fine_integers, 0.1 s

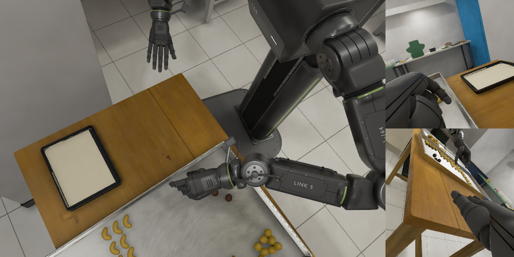R 364 -143 816, 8 21 -97, 35 91 23, 25, tips 47 87 63, 22 121 81, 4 128 85, -15 122 82, -34 103 72. L 466 283 863, 38 -40 -83, -92 -20 -33, 32, tips 13 -9 104, 12 -70 105, 6 -37 62, -8 -34 55, -18 -33 50. Base. Camera 582 437 1610, -24 -34 -91, -92 37 11
36429,-14287,81609,5702,30249,3477,2484,4705,8710,6267,2239,12061,8118,357,12847,8531,-1468,12162,8194,-3377,10292,7159,46628,28338,86338,22205,-19585,8908,3152,1273,-918,10446,1235,-6990,10544,561,-3671,6187,-829,-3399,5525,-1780,-3272,5017,0,0,0

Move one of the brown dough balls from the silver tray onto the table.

36452,-14308,81596,5705,30248,3480,2522,4705,8718,6275,2238,12121,8079,358,12831,8604,-1477,12113,8213,-3360,10275,7236,44379,30894,86165,22088,-18320,8426,3157,1288,-925,10448,1247,-7016,10560,560,-3671,6196,-834,-3325,5520,-1732,-3261,4973,6,-4,-2
